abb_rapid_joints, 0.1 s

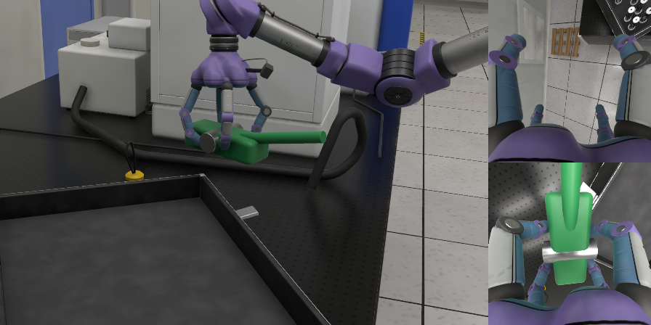R joints 36 43 73 112 -151 64, 593 -566 284, 1 20 -98, 99 -16 -2, 93, tips 0 -59 178, 52 6 178, 4 54 178, -54 -5 177. L joints 23 106 135 -122 97 -59, 472 416 548, 50 19 -85, 28 -96 -4, 195, tips 0 110 179, 110 0 179, 0 -110 179, -110 0 179. Camera 948 675 742, -29 -88 -37, -96 29 5
T_ROB_R: MoveAbsJ [36.0,43.4,72.5,112.3,-151.3,64.2], vmax, fine, tool0;
T_ROB_R: g_MoveTo 93.2;
T_ROB_R: Set_thumb [0.0,-59.2,178.0];
T_ROB_R: Set_index [52.4,5.6,177.6];
T_ROB_R: Set_middle [4.5,53.6,177.6];
T_ROB_R: Set_ring [-53.8,-5.4,177.3];
T_ROB_L: MoveAbsJ [22.6,105.8,135.5,-121.7,97.1,-59.1], vmax, fine, tool0;
T_ROB_L: g_MoveTo 195.4;
T_ROB_L: Set_thumb [0.0,109.8,178.8];
T_ROB_L: Set_index [109.9,0.0,178.8];
T_ROB_L: Set_middle [0.0,-109.9,178.8];
T_ROB_L: Set_ring [-109.9,0.0,178.8];

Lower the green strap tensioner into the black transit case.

T_ROB_R: MoveAbsJ [41.3,36.8,70.0,105.2,-151.3,73.4], vmax, fine, tool0;
T_ROB_R: g_MoveTo 78.0;
T_ROB_R: Set_thumb [1.0,-29.3,168.1];
T_ROB_R: Set_index [15.5,-21.5,159.6];
T_ROB_R: Set_middle [-16.4,14.6,160.6];
T_ROB_R: Set_ring [-21.5,21.6,163.2];
T_ROB_L: MoveAbsJ [23.2,104.2,135.5,-123.1,98.8,-60.1], vmax, fine, tool0;
